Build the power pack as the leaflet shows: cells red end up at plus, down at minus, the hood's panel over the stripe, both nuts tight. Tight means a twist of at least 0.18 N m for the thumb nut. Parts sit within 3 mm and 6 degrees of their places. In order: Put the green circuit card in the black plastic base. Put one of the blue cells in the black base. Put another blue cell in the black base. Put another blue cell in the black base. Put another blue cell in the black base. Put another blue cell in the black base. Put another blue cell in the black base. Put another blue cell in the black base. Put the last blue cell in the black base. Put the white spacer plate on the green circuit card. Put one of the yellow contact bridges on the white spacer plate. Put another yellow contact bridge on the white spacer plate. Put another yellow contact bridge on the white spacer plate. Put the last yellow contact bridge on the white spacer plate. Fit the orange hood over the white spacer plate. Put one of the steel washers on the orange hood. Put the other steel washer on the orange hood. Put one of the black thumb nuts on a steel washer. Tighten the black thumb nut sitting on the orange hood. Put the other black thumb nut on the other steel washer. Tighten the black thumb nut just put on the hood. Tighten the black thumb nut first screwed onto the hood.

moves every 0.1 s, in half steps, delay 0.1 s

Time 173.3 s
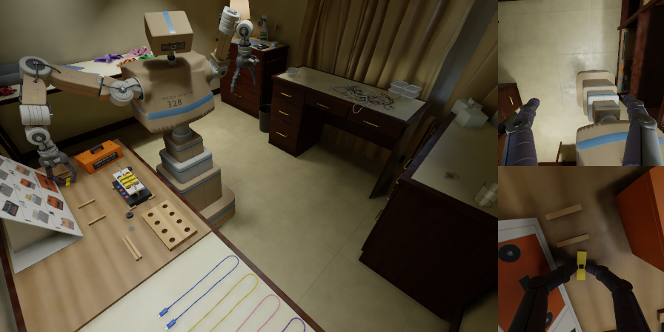C539 R315682437500600500589500545010t500487646i500513647e304584484 L502612532500600500429500430126t500575646i500426647e484552585

R500474504
R500462504
R500450502
R500442502
R500448502
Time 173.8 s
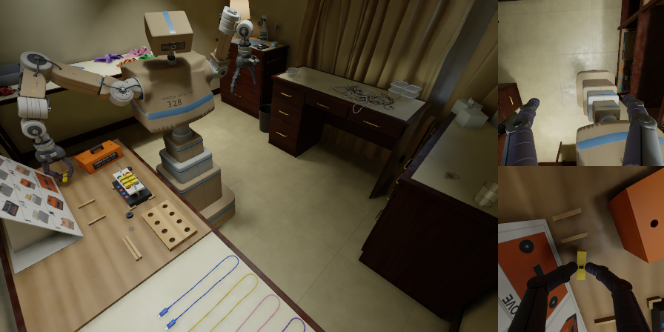C539 R315673437500600500589500545010t500487646i500513647e305579487 L502612532500600500429500430126t500575646i500426647e484552585

R500466502
R500484502
hold
hold
hold
R504516506500510500500
